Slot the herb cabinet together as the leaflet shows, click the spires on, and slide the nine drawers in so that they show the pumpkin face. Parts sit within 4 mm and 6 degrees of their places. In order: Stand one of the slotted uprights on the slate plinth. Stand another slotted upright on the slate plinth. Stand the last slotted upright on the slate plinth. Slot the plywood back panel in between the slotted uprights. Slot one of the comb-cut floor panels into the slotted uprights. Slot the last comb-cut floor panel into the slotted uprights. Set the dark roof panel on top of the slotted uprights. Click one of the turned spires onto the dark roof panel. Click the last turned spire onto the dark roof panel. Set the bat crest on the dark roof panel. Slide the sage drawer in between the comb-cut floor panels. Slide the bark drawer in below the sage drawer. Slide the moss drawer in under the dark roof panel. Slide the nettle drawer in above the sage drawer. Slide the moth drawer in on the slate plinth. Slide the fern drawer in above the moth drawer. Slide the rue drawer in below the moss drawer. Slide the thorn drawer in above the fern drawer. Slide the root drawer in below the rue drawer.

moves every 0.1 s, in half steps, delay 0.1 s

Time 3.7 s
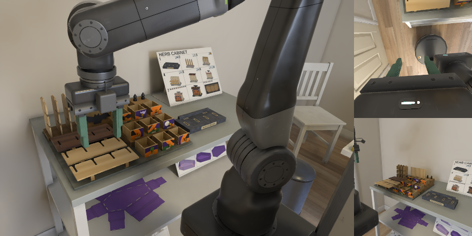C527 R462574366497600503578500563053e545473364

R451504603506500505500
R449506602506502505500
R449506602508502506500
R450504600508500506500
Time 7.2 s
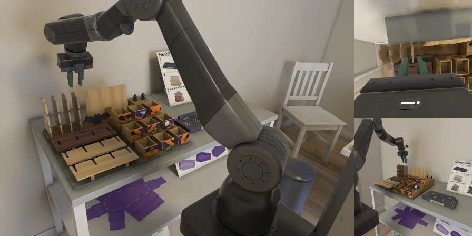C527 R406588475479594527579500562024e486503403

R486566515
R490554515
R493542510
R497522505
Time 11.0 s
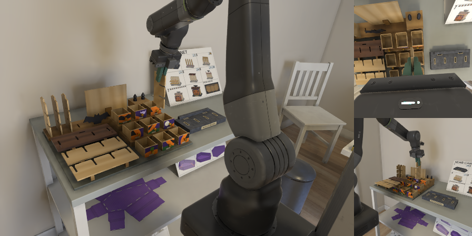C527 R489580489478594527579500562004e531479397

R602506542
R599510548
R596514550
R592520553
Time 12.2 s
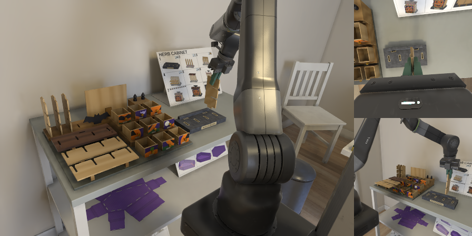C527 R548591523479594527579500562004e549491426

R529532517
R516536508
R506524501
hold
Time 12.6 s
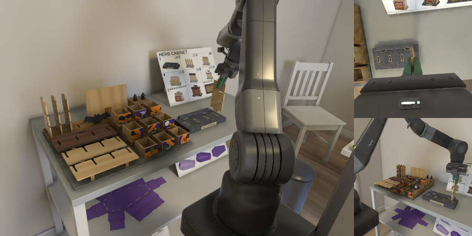C527 R556598528479594527579500562004e552496433

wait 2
R499498497
hold
R497498496
hold
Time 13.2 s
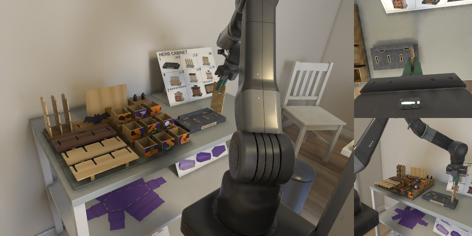C527 R556600528479594527579500562004e552496433

hold
hold
R498506499
R497512501
R497516501
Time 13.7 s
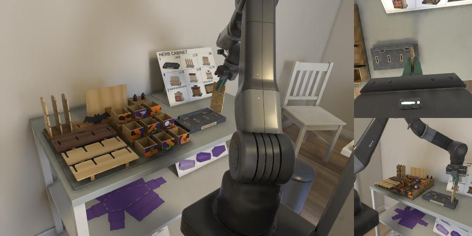C527 R556600528479594527579500562004e552496434

R498514499
R499516497
R502516496
R502512496
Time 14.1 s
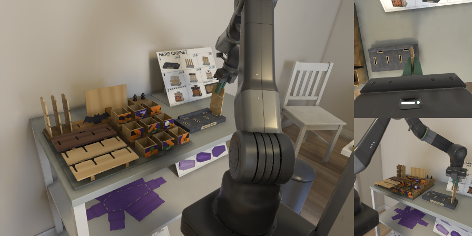C527 R555604528479594527579500562004e552498435

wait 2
R499498497
R499498497500500500510
R499498497500500500505
hold
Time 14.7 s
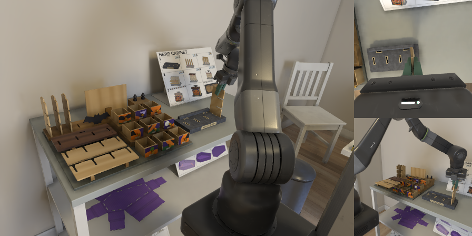C527 R556606528479594527579500562004e552499436

hold
hold
hold
hold
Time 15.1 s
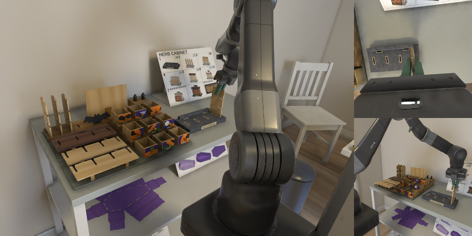C527 R555606528479594527579500562008e552499436

hold
hold
hold
hold
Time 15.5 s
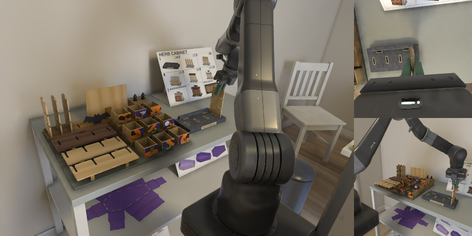C527 R555606528479594527579500562008e552499436

hold
R500498496500500500515
hold
hold
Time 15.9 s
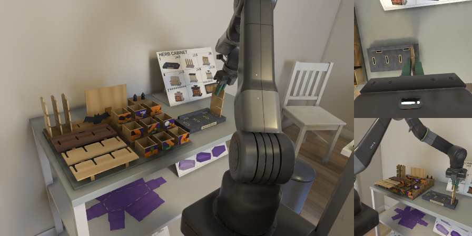C527 R555606528479594527579500562008e552499436

hold
hold
hold
R503484495
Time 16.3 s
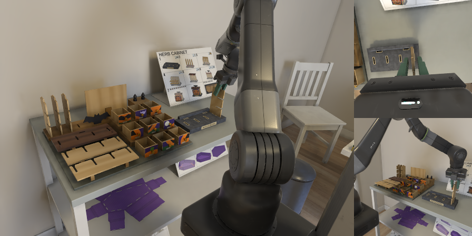C527 R555606528479594527579500562023e552499436

R508458488
R512434481
R513422479
R500428482
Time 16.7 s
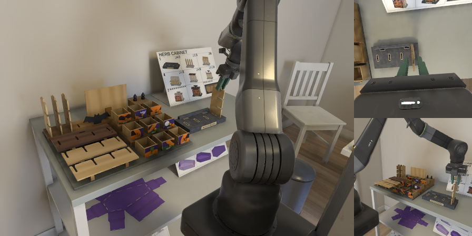C527 R557596526479594527579500562023e553495432

R479444483
R457466478
R443484476
R430494474
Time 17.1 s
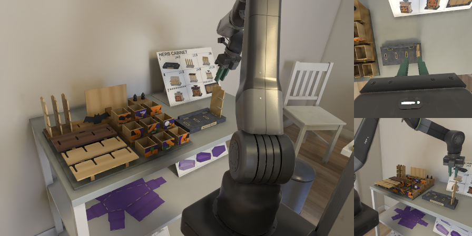C527 R552586522479594527579500562023e551490424

R420496471
R411496467
R403496462
R396498461
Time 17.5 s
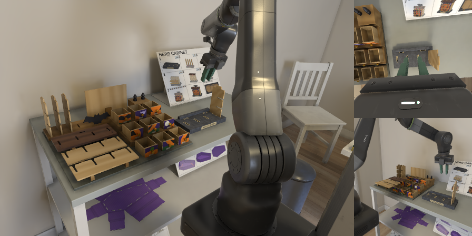C527 R534586516479594527579500562023e544487419

R395498461
R395498461
R395496461
R394496461
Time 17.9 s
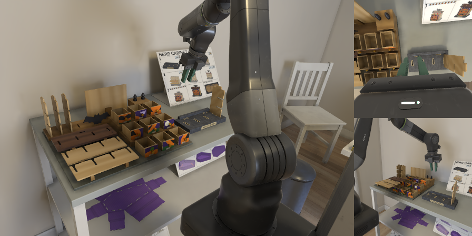C527 R512585508479594527579500561023e536485413

R395498461
R394498461
R395498461
R396496461
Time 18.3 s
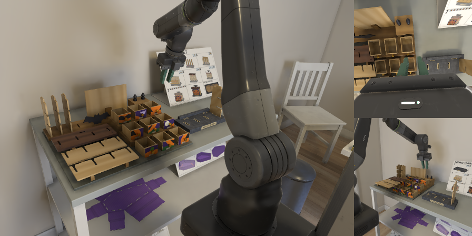C527 R489585500479594527579500562023e528484408

R396496461
R396498461
R396498461
R395498463
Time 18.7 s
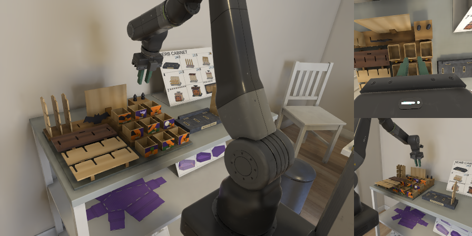C527 R466585492479594527579500561023e519485405

R395498463
R395496463
R396496461
R396496461
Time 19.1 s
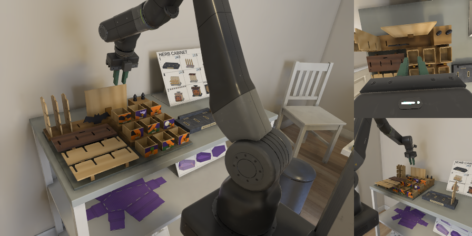C527 R444585485479594527579500562023e509489404

R398498462
R397498464
R400498463
R405498466
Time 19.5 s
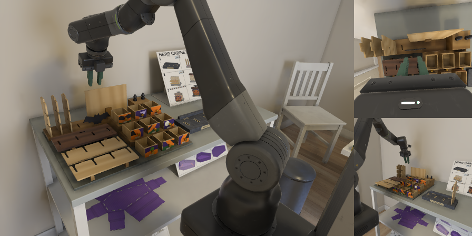C527 R421584477479594527579500561023e497494402

R415496469
R426500474
R437506478
R455518482
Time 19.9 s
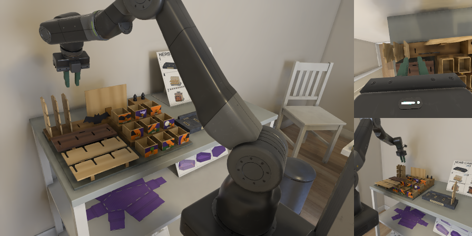C527 R403585471479594527579500561023e486502400

R474530489
R489530495
hold
R503502499
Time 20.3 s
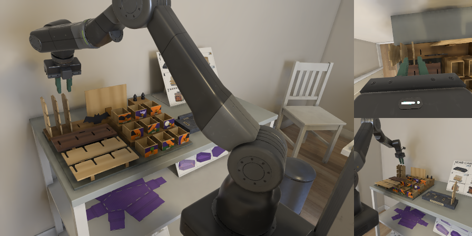C527 R398590469479594527579500562023e481507400

hold
hold
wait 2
R505498503
R507498504
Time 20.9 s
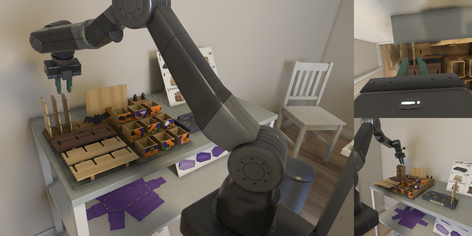C527 R398591469479594527579500562023e481507400

hold
hold
hold
R498516504
R494534508
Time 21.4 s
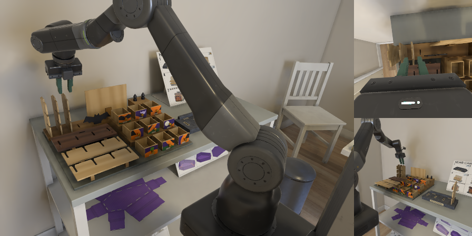C527 R398591469479594527579500562023e481507401

R491550513
R490552515
R491548513
R495536511
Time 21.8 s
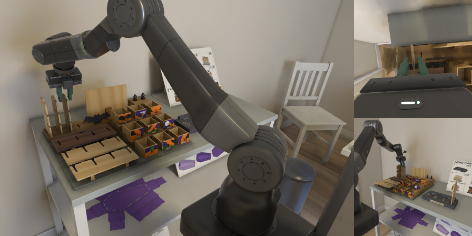C527 R396602472479594527579500562023e477512403

R499518506
hold
hold
R503498499500500500476
hold
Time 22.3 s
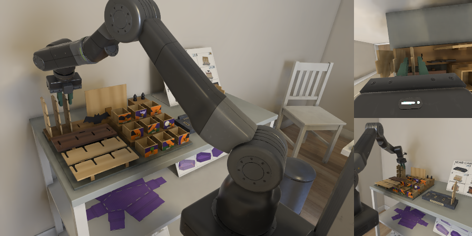C527 R395605473479594527579500562023e475515405

hold
hold
hold
hold
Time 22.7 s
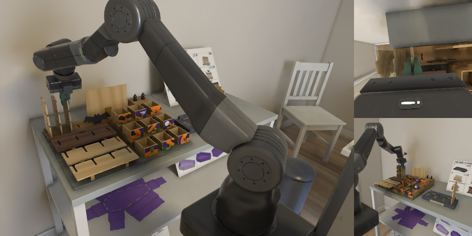C527 R395606473479594527579500562004e475515405

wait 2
R503476499
R504454497
R508448493
R514456485
R523454471
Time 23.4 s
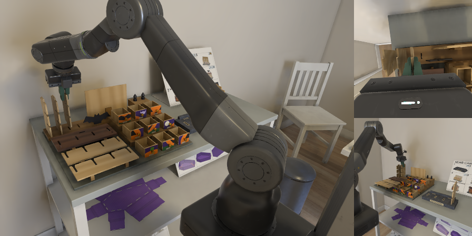C527 R395599473479594527579500562004e477512404

R537448458
R553438448
R566436448
R585446469
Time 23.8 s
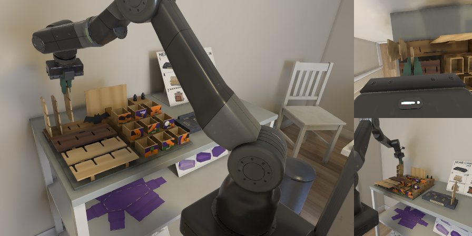C527 R402588465479594527579500562004e485501397

R602462493
R609480519
R608492534
R607498540
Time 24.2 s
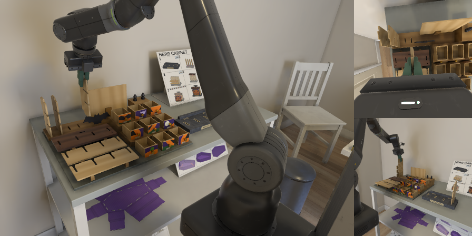C527 R422580462478594527579500562004e501489393

R607498540
R607498540
R606498542
R605498541
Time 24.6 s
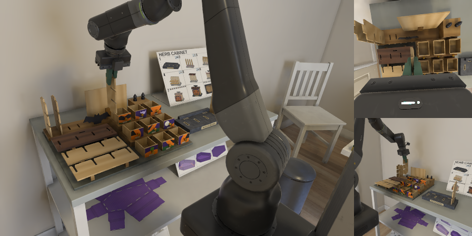C527 R445580471479594527579500562004e513484394

R607498540
R607500540
R605500539
R605498539
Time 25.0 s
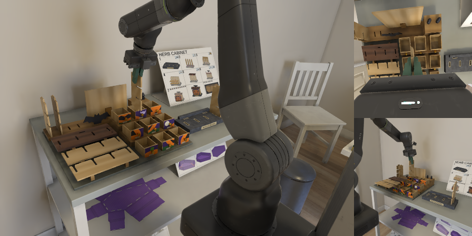C527 R467580480478594527579500562004e523481395

R605498539
R606500542
R605500541
R604504543
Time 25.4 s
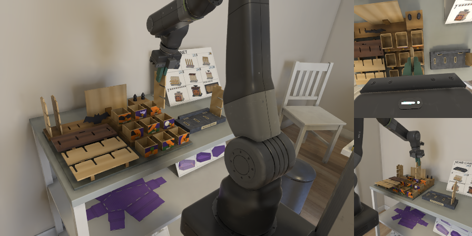C527 R489580489478594527579500562004e531480398

R603508545500498500500
R599516548
R597522551
R594528554
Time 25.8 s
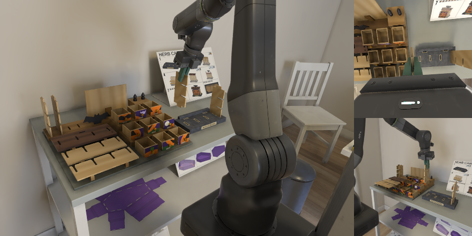C527 R511582499478594526578501563004e537481404

R591532555
R588532553501502498500
R584530551
R569528541
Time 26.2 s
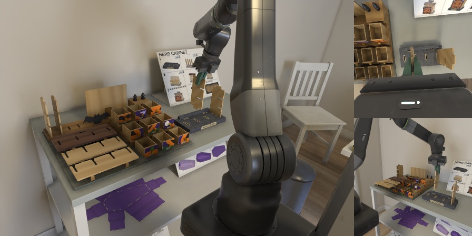C527 R531589511478594526578501562004e542485416

R553530529
R532536516
R516540508
R506526501
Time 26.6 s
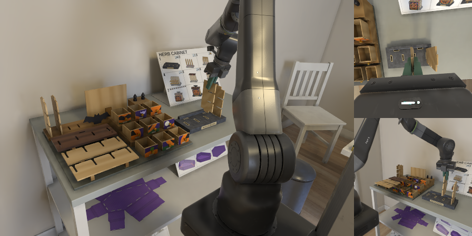C527 R543596518479594526578500562004e546490425

hold
hold
hold
hold
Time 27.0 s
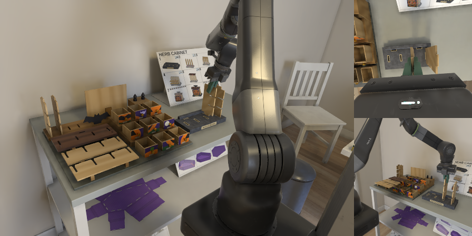C527 R544600519479594527578500562004e547492427

hold
R497498496
R496498496
R496498496
hold
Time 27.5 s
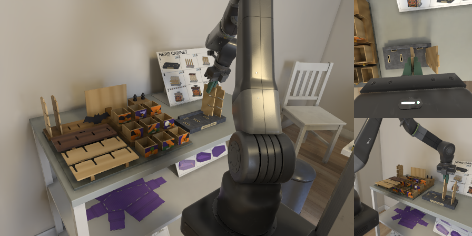C527 R543600518479594527578500562004e546492427

hold
R500510496
R500522496
R501526498
R501522498
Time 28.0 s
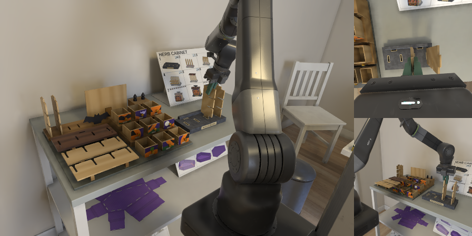C527 R543602518479594527578500562004e546492428

R500514496
hold
hold
hold
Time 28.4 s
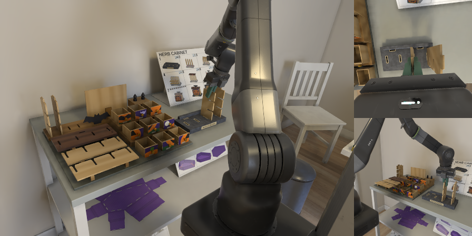C527 R543606518479594527578500562004e546493429

hold
R500498496500500500510
R500498496500500500505
hold
hold
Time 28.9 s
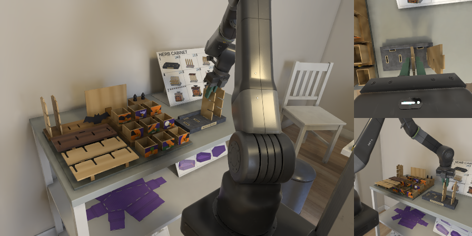C527 R543606518479594527578500562014e546493429

R499496497
hold
hold
hold
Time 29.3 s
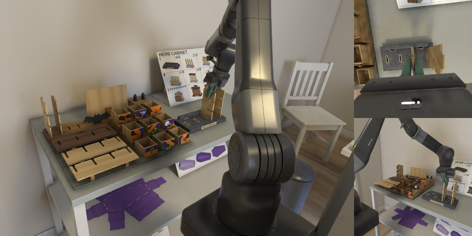C527 R543605518479594527578500562008e546493429

hold
R499498497500500500515
hold
hold
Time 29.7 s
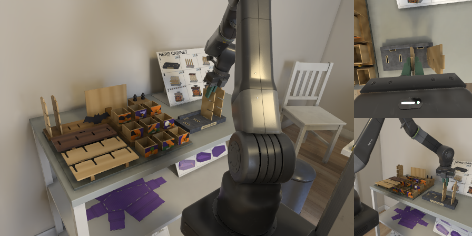C527 R543605518479594527578500562008e546493429

hold
hold
hold
R504484493
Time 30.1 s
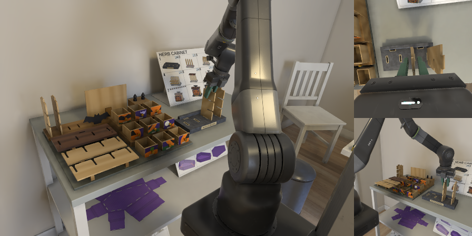C527 R543606518479594527578500562023e546493429

R509458487
R513434482
R512420481
R497426483
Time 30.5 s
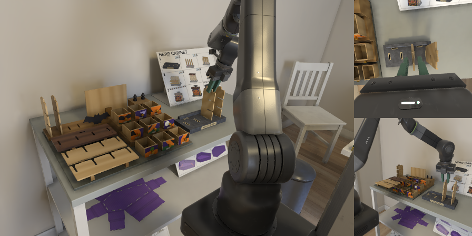C527 R545596516479594527578500562023e547490424

R476446481
R453468478
R438484476
R426494474
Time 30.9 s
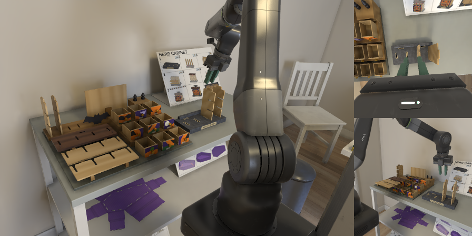C527 R539586512479594527578500562023e546485416

R415498469
R405498466
R396498461
R392496461
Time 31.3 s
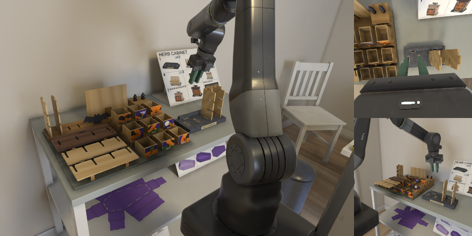C527 R520586506479594527579500562023e540483411

R390496461
R391496463
R392498461
R392498461
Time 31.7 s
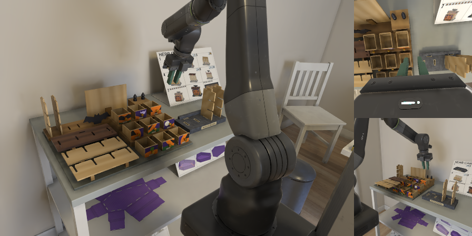C527 R496585498479594527579500562023e532482406

R394498462
R394498462
R394498462
R392496461
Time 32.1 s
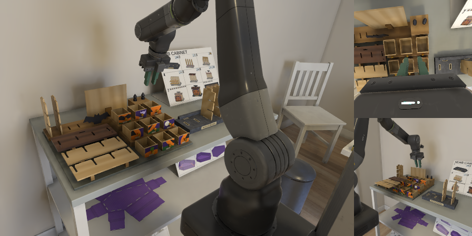C527 R473585491479594527579500562023e523483403

R392496461
R394496462
R394498462
R394498462
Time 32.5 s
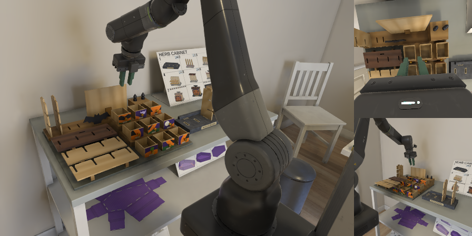C527 R450585483479594527579500562023e513486401

R394498462
R393496464
R393498464
R394498462
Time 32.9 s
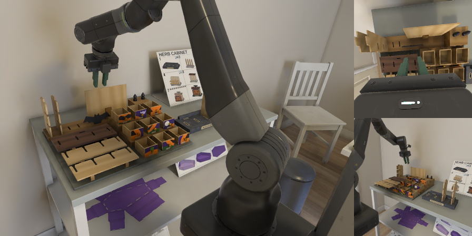C527 R427584475479594527579500562023e501492400

R395498463
R401496466
R411498469
R422500472
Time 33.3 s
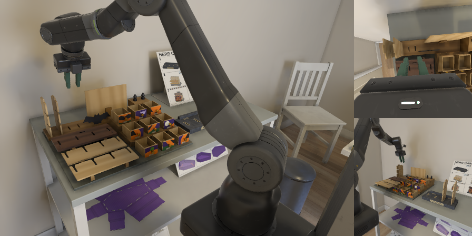C527 R404584468479594527579500562023e488500399

R436506477
R454516486
R471530490
R488530496
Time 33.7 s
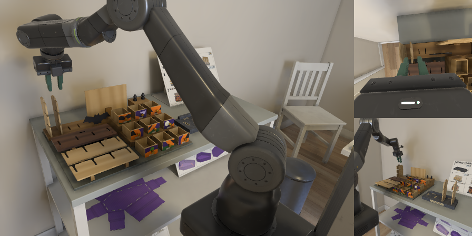C527 R391587463479594527579500562023e479508398

hold
R503500499
hold
hold
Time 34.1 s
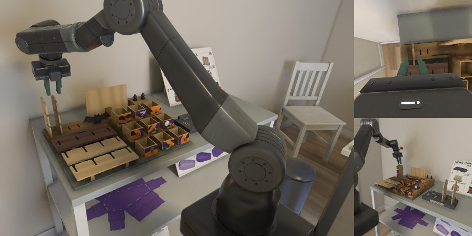C527 R390590463479594527578500562023e477510398

hold
hold
R506498501
hold
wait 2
